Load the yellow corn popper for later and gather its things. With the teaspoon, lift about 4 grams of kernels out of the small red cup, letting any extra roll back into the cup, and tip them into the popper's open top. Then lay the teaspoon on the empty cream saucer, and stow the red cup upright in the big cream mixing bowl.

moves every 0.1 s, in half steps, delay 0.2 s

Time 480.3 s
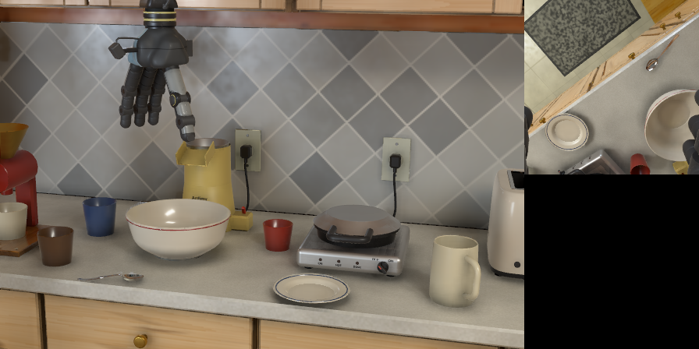C515 R454570602500600500442500581152t500408676i530590678m500590678r470590678e362444561

hold
R503502504t500503500i500497500m500497500r500497500
R508508513500500498500t500507500i500493500m500493500r500493500
R521520527502502496500t500510500i500490500m500490500r500490500
R533534545503504494500t500511500i500489500m500489500r500489500
R545546560505504493500t500509499i500489499m500489499r500489499
R553554575505504491500t500508499i500489499m500489499r500489499
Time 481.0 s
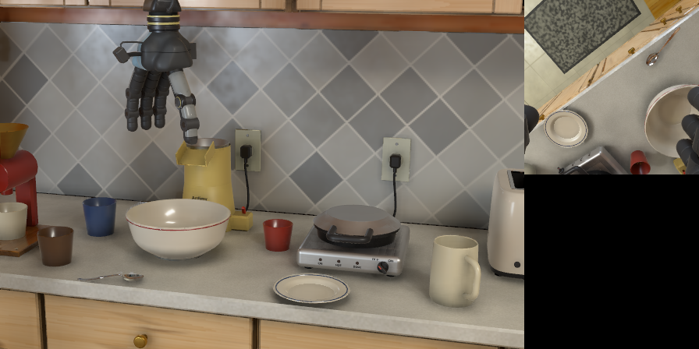C515 R458573607502600501443500582139t500417677i530580679m500580679r470580679e366447564

R558560582505506491500t500506499i500490499m500490499r500490499
R561562587505506491500t500506500i500495500m500495500r500495500
R563564587507506489500t500507500i500495500m500495500r500495500
R561564587508506487500t500508500
R559562586508506487500t500499500i500497500m500497500r500497500
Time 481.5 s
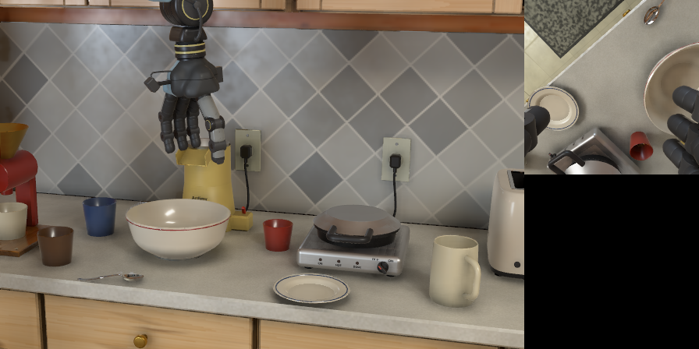C515 R473588627509599505447501585117t500427676i530567678m500567678r470567678e380461576

R561562587507506489500t500503501i500495501m500495501r500495501
R563562587507506489500t500501500i500499500m500499500r500499500
R563564587506506487500t500505499
R561562587506506487500t500505500i500499500m500499500r500499500
R561562589508506487500t500502500i500501500m500501500r500501500
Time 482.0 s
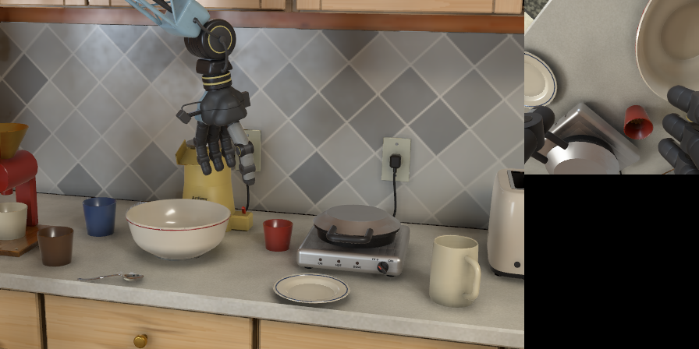C515 R489604649518598509452501588108t500431676i530563678m500563678r470563678e390481590

R564562585508506487500
R564564583508506487500
R560564582507504489500
R556564578506504489500
R546560564505504491500
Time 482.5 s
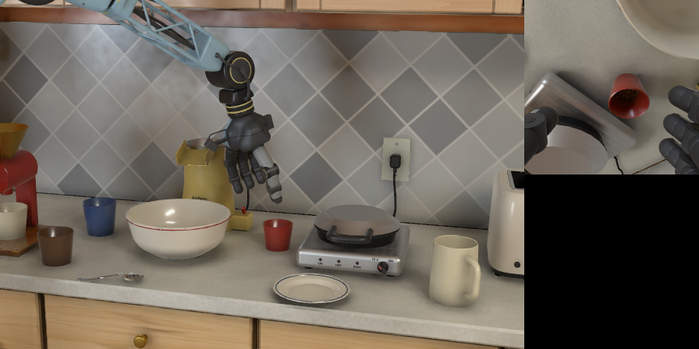C515 R505620671527595513456500590107t500433676i530564678m500564678r470564678e398508604

R534554549505504491500
R522540529
R512526514
R508514503
R502506500
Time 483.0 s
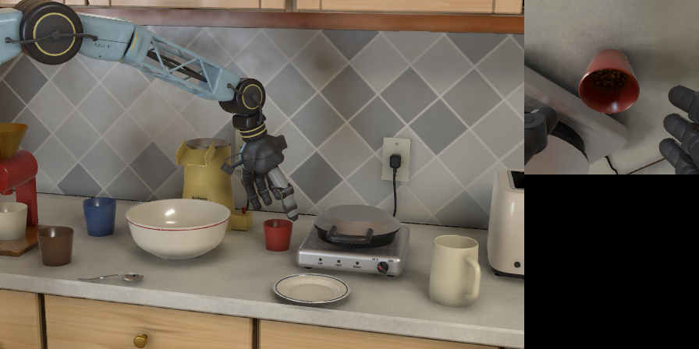C515 R513632682532594515459500591107t500433676i530564678m500564678r470564678e400530611

hold
hold
R500500498i500499500m500499500r500499500
R500510498t500504500i500496500m500496500r500496500
R500522498t500505500i500495500m500495500r500495500
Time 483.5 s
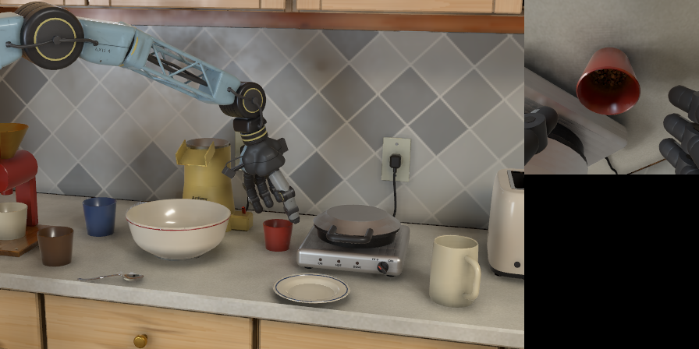C515 R513633682532593515459500591107t500433676i530564678m500564678r470564678e400531611

R498538498i500495500m500495500r500495500
R500548498i500495500m500495500r500495500
R500552498t500502500i500495500m500495500r500495500
R500546498t500502500i500495500m500495500r500495500
R500534500t500503500i500495500m500495500r500495500
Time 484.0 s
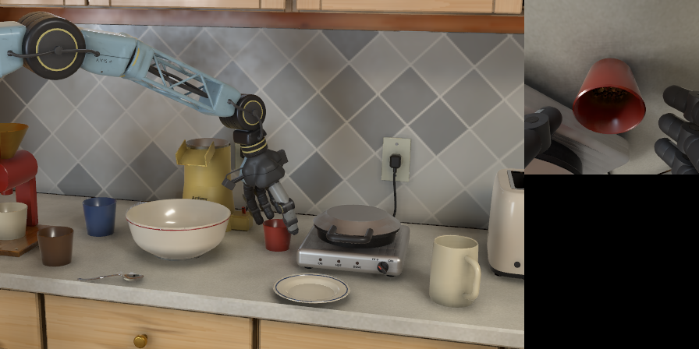C515 R513642682532593515459500591096t500438676i530557678m500557678r470557678e401537611

R500522500t500504500i500495500m500495500r500495500
Rt500504500i500495500m500495500r500495500
Rt500504500i500495500m500495500r500495500
Rt500504500i500495500m500495500r500495500
Rt500504500i500495500m500495500r500495500
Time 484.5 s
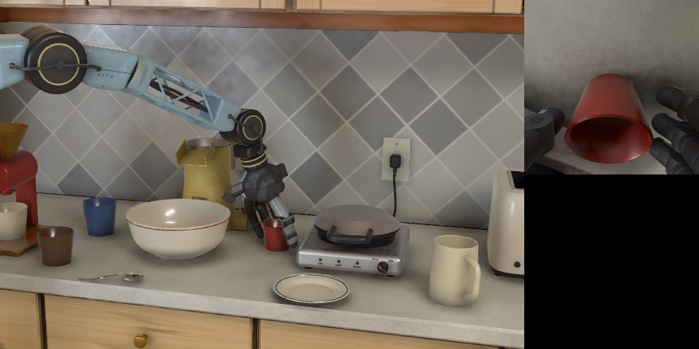C515 R513648682532593515459500591085t500442676i530550678m500550678r470550678e401542612

Rt500504500i500495500m500495500r500495500
Rt500505500i500495500m500495500r500495500
Rt500505500i500495500m500495500r500495500
Rt500505500i500495500m500495500r500495500
Rt500505500i500495500m500495500r500495500
Rt500505500i500495500m500495500r500495500
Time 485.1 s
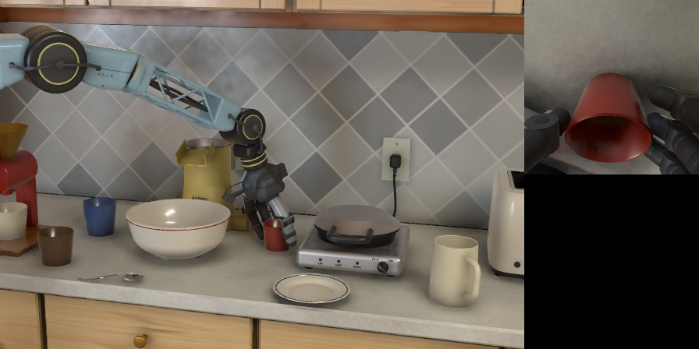C515 R513648682532593515459500591070t500449676i530542678m500542678r470542678e401542612

Rt500505500i500495500m500495500r500495500
Rt500505500i500495500m500495500r500495500
Rt500505500i500495500m500495500r500495500
Rt500501500i500495500m500495500r500495500
Ri500495500m500500499r500495500
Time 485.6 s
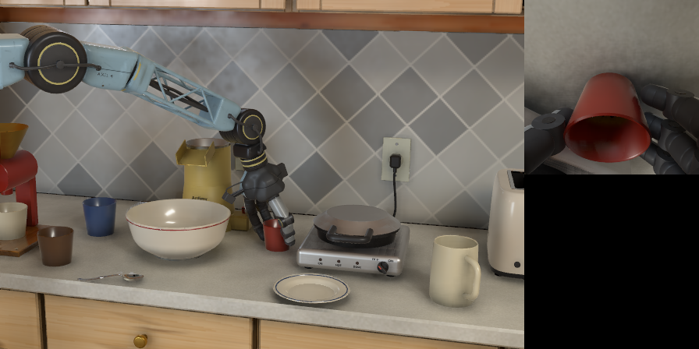C515 R513648682532593515459500591058t500454676i530535678m500536678r470535678e401542612

R500490500i500495500r500495500
R498476498i500495500r500495500
R497452494500498500500i500500499r500495500
R492436487500494500500i500501500m500501501r500495500
R481430473500486500500r500495500
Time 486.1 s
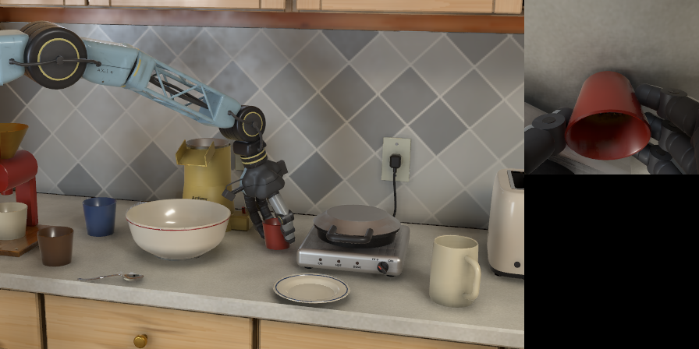C515 R513644681532593515458500591059t500454676i530530678m500537677r470528678e401537611

R469436458500478500500r500495500
R457442442500470500500r500495500
R450448431500466502500r500495500
R445452428500462502500r500495500
R445454426500462502500r500495500
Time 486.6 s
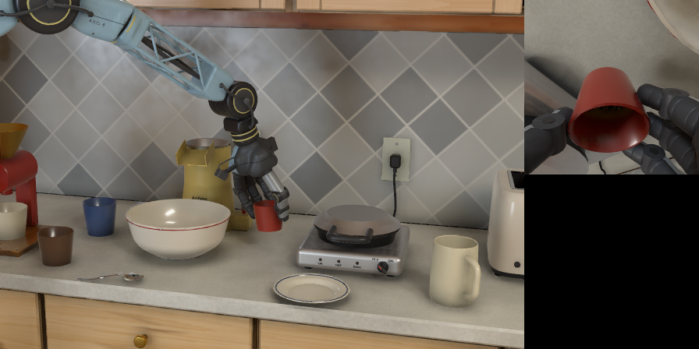C515 R504628670530593521441500581061t500454676i530533679m500538679r470521678e401507598

R445460426500462502500r500495500e500424403
R445472426500462502500r500495500e502440404
R447494427500460502500t500504499i500497499m500497499r500499499e509462400
R447512425500460502500t500509499i500494499m500495499r500498499e515480399
R447528425500462502500t500514498i500492498m500493499r500497498e519496402
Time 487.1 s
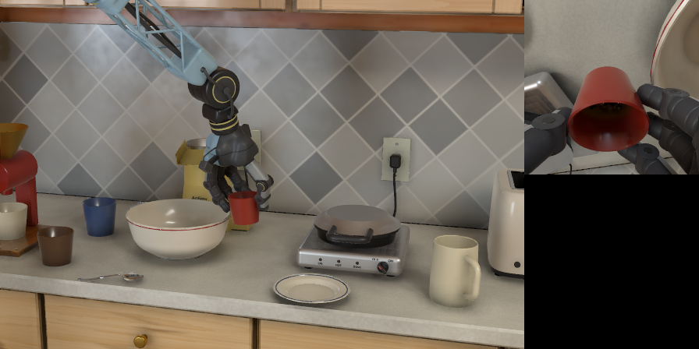C515 R490620652521593529417501556060t500454676i530533679m500538678r470516678e401489574

R447538425500462502500t500513498m500494499r500496498e519506404
R447544427502462502500t500513498i500491498m500493499r500495498e520518406
R449546427502462502500
R454546434500466502500
R461548445500472502500
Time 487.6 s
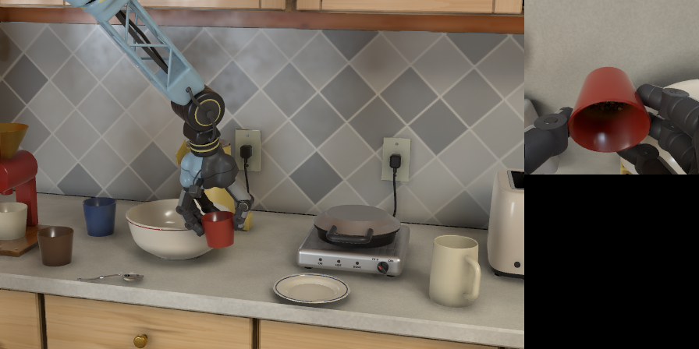C515 R476630633510593535403501526057t500456676i530532678m500537678r470515677e405489550

R470552464500480502500
R483552478500488502500
R493548491
R498542498
R500530500
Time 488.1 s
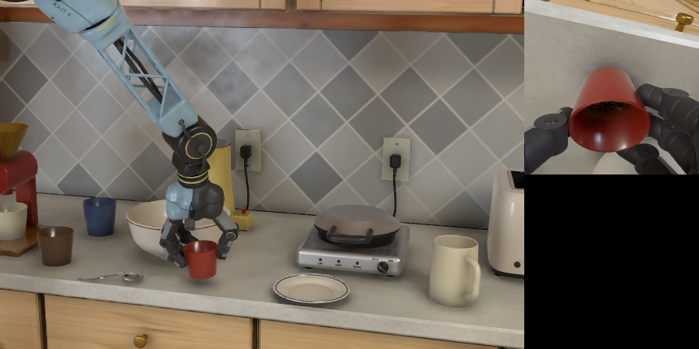C515 R470643624504593536401500510057t500456676i530532678m500537678r470515677e409498540

R500520500
R498516498
R498516500
hold
hold
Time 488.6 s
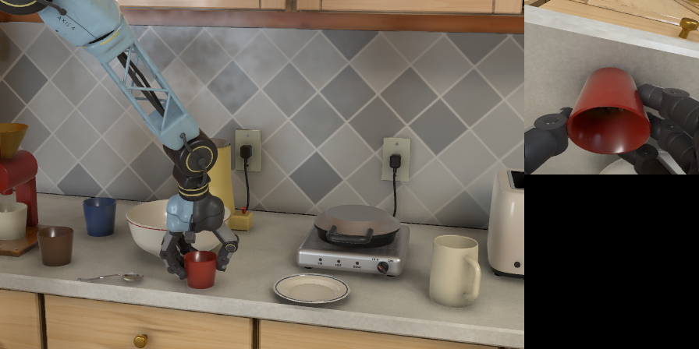C515 R470647624503593536401500510056t500457676i530532678m500536678r470514677e410501541

R498512498
Ri500490498m500493499r500498500
Rt500509499i500492499m500495499
R498510500t500503500i500497500m500498500r500499500
R498508500t500499500i500501500m500501500r500500499
Rr500501500
Rt500499500i500501500m500501500r500502500
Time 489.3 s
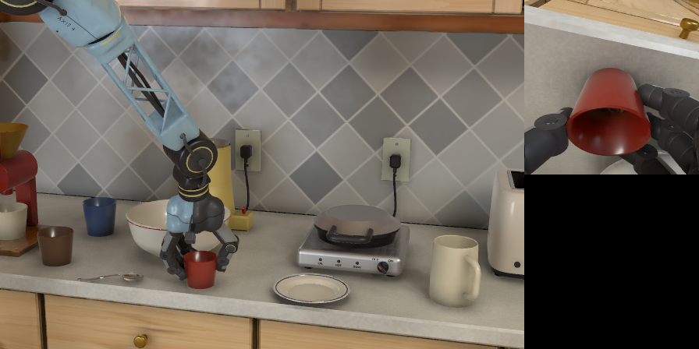C515 R470647624503593535401500510056t500456676i530533678m500536678r470514677e410501541

R500500498t500499500i500501500m500502500r500502500
Rt500497500i500503500m500503500r500504500
R500494500t500493500i500509500m500506500r500509501
R500488500t500490500i500511500m500509500r500516501
R500472500t500489500i500513500m500511500r500521501
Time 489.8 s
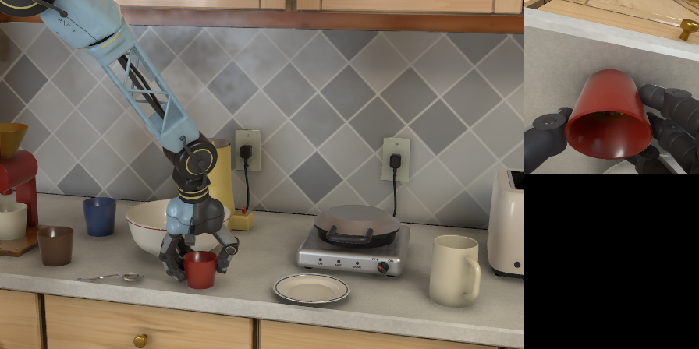C515 R470648624503593536401500510061t500454676i530536678m500538678r470517677e410501541

R500456500t500488500i500512500m500512500r500524500
R500438500t500492500m500508500r500521500
R500428500t500496500r500516500
R500422502t500499500r500510500
R500424500t500502500
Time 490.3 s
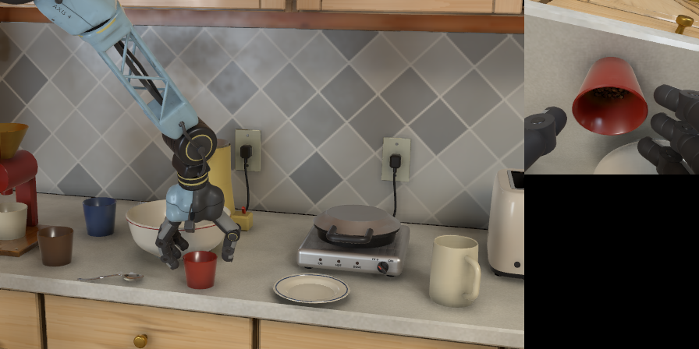C515 R470637624504593536401500510088t500441676i530551679m500552678r470546678e407493539

R500438500
R500458500t500503500
R500482500t500503500
R500494500t500503500
hold
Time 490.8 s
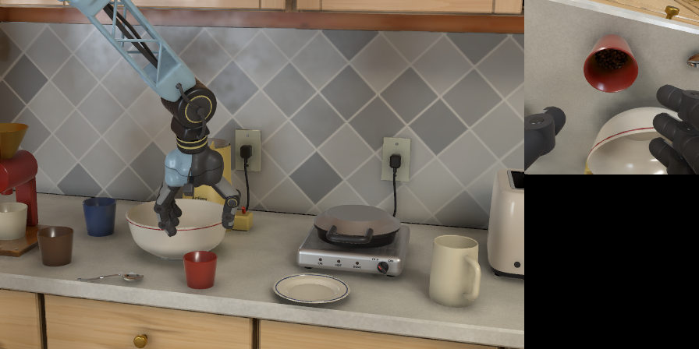C515 R470622624504593536401500510087t500442676i530552678m500553678r470553678e402485537

hold
Ri500501500
Rt500496502i500510501m500505501r500510501
Rt500489503i500533499m500516502r500527500
Rt500472502i500544495m500528501r500551492
Rt500467499i500552484m500532499r500555484
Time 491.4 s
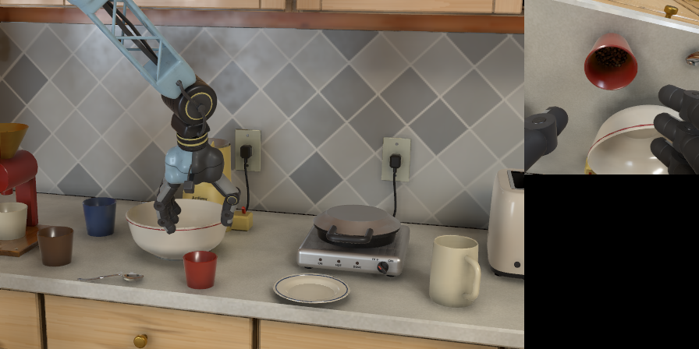C515 R470622624504593536401500510094t500441677i530563680m500558679r470562679e402485537

Rt500476499i500539483m500523498r500541483
Rt500488498i500527485m500512498
Rt500493498i500515490r500513490
Rt500496498i500508493
Rt500498499m500499500
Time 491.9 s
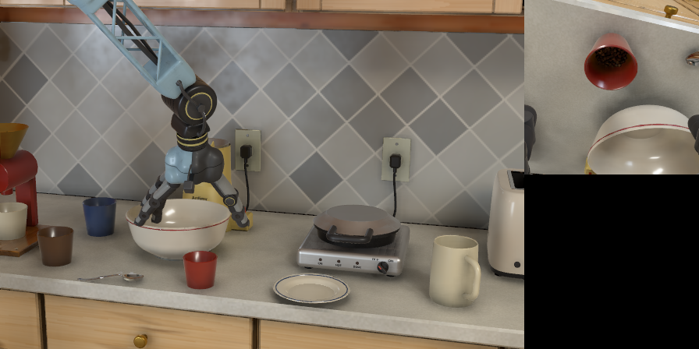C515 R470622624504593536401500510152t500410677i530621660m500590678r470619662e402485537

R494500501500504500500t500504499i500501499m500495500
R484502500500510502500t500508500m500492500
R467504502498518502500t500510499m500490499
R451508504498528504500t500510499m500490499
R432508507497538506500t500509499m500490499
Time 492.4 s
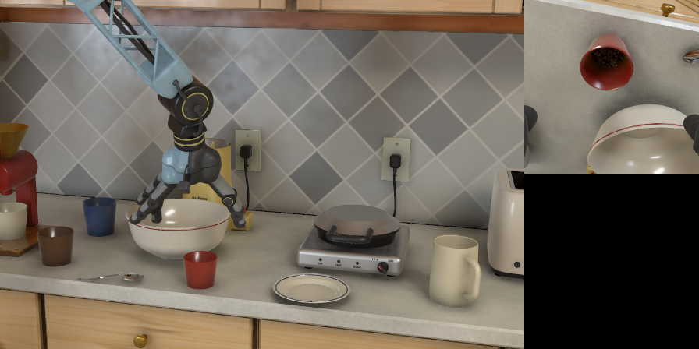C515 R467623624505594535401499517143t500415677i530622659m500582679r470625657e401482539

R421510504495548505500t500508500m500490500
R413512505495552505500t500507500m500489500
R410512507495552507500t500506500m500489500
R411512505495552507500t500507500m500494500
R415512503493552507500t500507499m500494500
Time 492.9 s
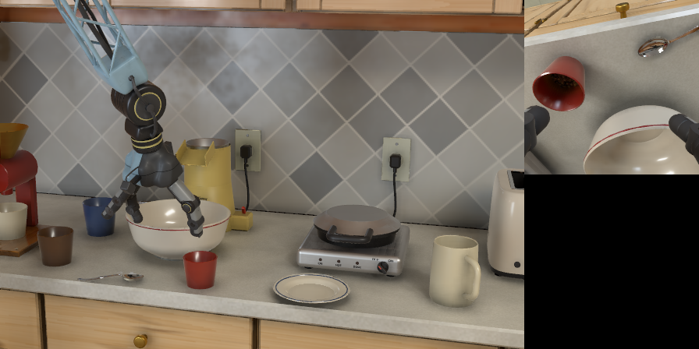C515 R447625625514595529417495555116t500427676i530623659m500566678r470625657e389467557

R415512505493550507500t500508500m500496501e441464597
R421512506495548507500t500508500
R423512502495546507500t500499500m500495500r500499500
R423512504495546507500t500502501i500499501m500488500r500497503e440482589
R424510508495546505500t500499500i500502498m500499500r500501499e439486585
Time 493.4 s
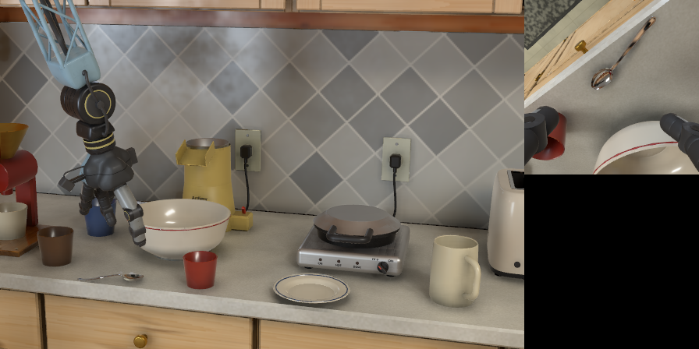C515 R427629626518597518449494586100t500436676i530623659m500559678r470624657e374458581

R425510504495546505500t500504500e439490583
R427510503495546507500m500506500e440494577
R433510503495542505500i500503497e443496567
R443508505495534505500t500502500
R459506503496524503500i500504496
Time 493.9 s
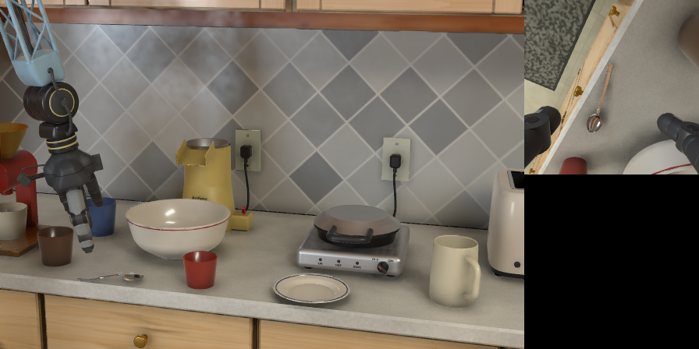C515 R408631627518598508487495599097t500437676i530622660m500558678r470625657e360456600

R476502501498514502500
R488502500498506502500
hold
hold
hold
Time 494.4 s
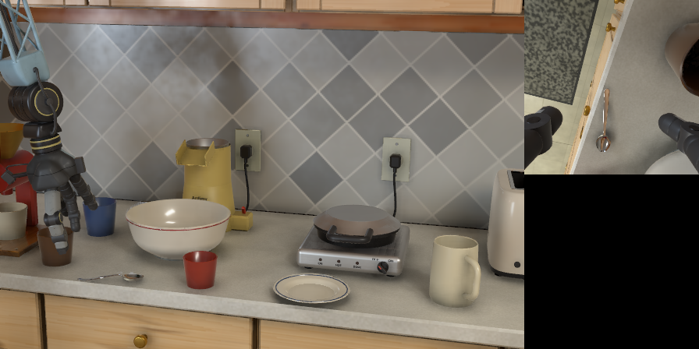C515 R402632627517598503499497600097t500438676i530622659m500559678r470625657e354455605

R502502500t500502500i500503497m500498500
Rt500506500m500495500
R504504499t500509500m500491500
R504506499t500511500m500489500
R506510499m500488495
R508512501t500507499m500488489
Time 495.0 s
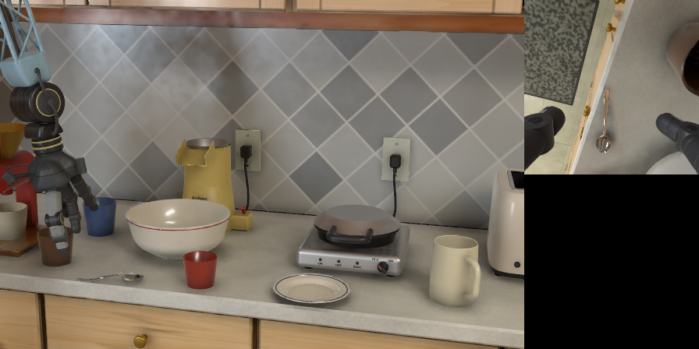C515 R402632627517598503499497600086t500444676i530621660m500553678r470625657e355456606

R510512501500502500500t500507495m500489485
R510514499t500509489m500490486
R512516500t500510485m500490492
R512518500t500511485m500490496
R512520500t500510490m500490499
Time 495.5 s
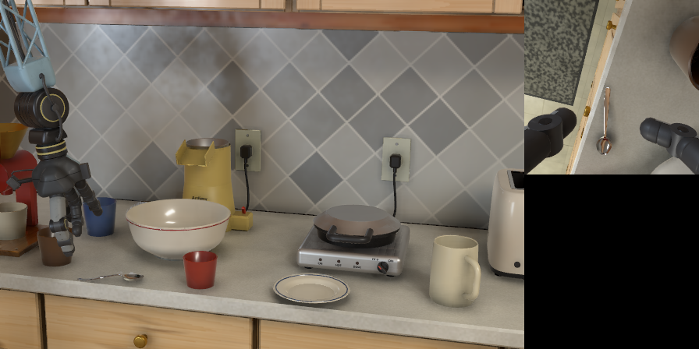C515 R405636627517598503500497600055t500456670i530621660m500534662r470625657e358459607

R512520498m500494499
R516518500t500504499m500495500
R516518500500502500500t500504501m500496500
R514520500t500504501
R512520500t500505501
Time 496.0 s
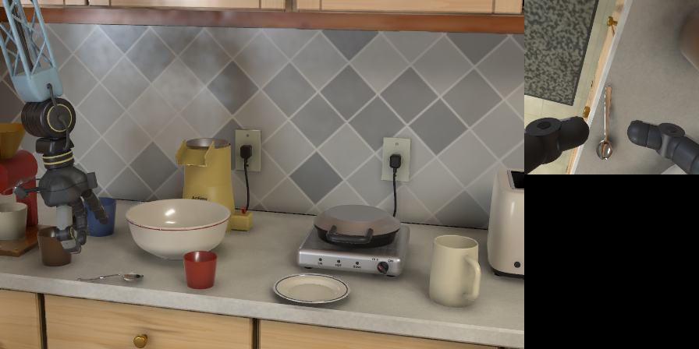C515 R408641627517598503500497600032t500468657i530621660m500524660r470625657e363464608

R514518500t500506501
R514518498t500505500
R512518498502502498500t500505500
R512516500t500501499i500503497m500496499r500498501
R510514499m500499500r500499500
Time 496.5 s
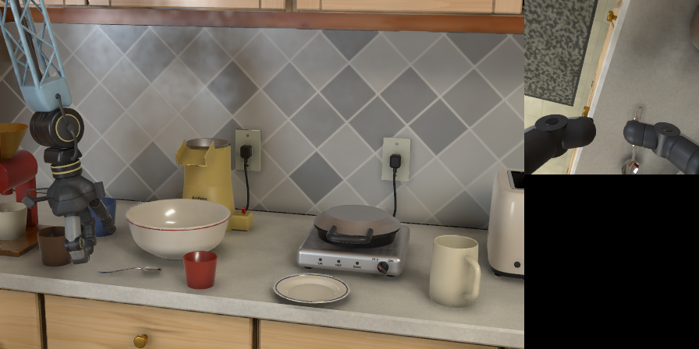C515 R412646627517598503501497600023t500475658i530621660m500521660r470625657e367468610

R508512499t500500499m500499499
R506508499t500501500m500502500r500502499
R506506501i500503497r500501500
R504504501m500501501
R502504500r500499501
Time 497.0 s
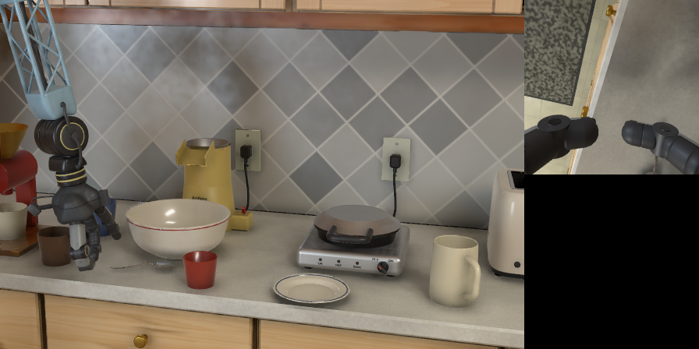C515 R414649627518598504502496600020t500476657i530620661m500520659r470625656e369471610

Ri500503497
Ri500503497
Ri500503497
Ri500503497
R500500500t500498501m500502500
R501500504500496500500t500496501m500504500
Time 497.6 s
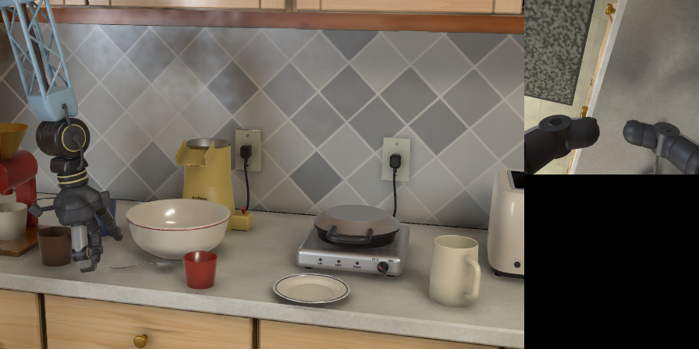C515 R415649627518598504502496600020t500477657i530616664m500521660r470624657e370471610

R505502511500490500500
R510504519500480500500i500506495
R515506528500472500500t500499500
R518506533500466500500
R518506535500464500500i500505496
R517504537500464500500i500505496
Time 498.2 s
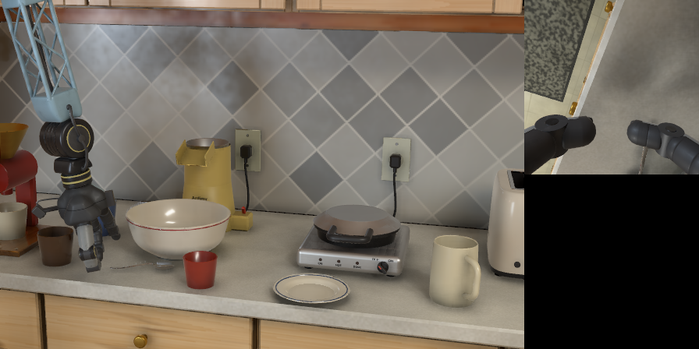C515 R417650632517598506486496599028t500473658i530618663m500524660r470624657e373473608

R518506535500464500500i500505496
R518506535500466500500i500504496
R516506530502468500500i500503497
R513502526502476500500
R508502515502484500500
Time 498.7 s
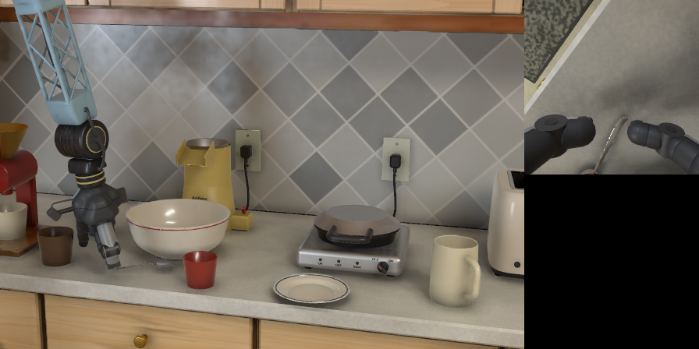C515 R421652641514598510456497590028t500473658i530623659m500524660r470624657e380477604

hold
hold
R500500500500500500500
hold
hold
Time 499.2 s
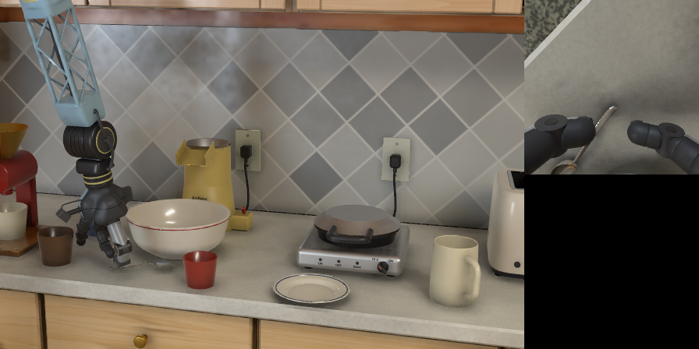C515 R423652643513598512447496585028t500473658i530624657m500524660r470624657e382478602

R500504500
R502510502500498500500
R503516504
R505520505500498500500
R504518502
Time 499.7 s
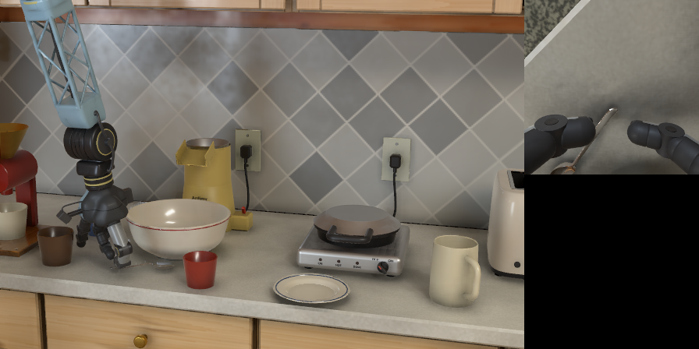C515 R423654644513598512446497584028t500473658i530624657m500524660r470624657e383480602

R500516500
R500512500
R498508500
hold
Rt500499501
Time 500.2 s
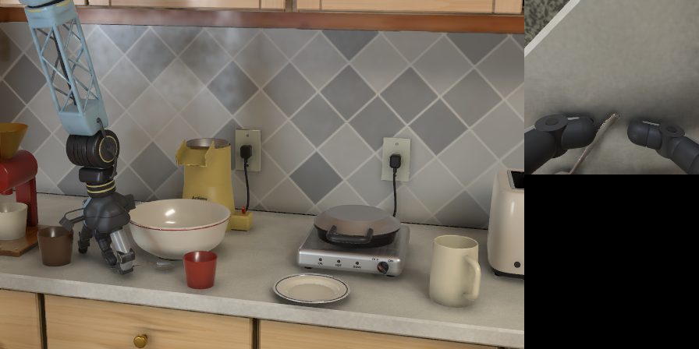C515 R424657644513598512446497584027t500474657i530624657m500524660r470624657e384482604

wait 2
R500504498t500502501m500497500
R503504494t500500501m500498499
R506502485500498500500t500503499i500495504m500493497r500497502
R511500477502496500500t500505498i500493506m500490495r500493506
R514500472502494500500t500506498i500493506m500490496r500490508
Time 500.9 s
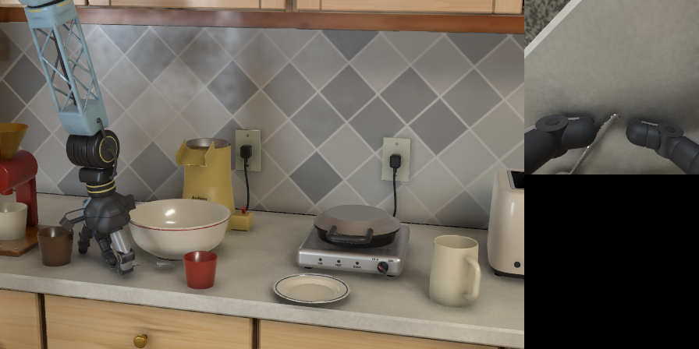C515 R424657644513598512446497584024t500475657i530624657m500522659r470624657e384482603

R514500468i500492506m500492498r500492506
R512500467500494500500t500505499i500492506m500495499r500494504
R512500467500494500500t500497503i500506495m500508505r500512490
R514502468498494500500i500507494
R511502479i500508493
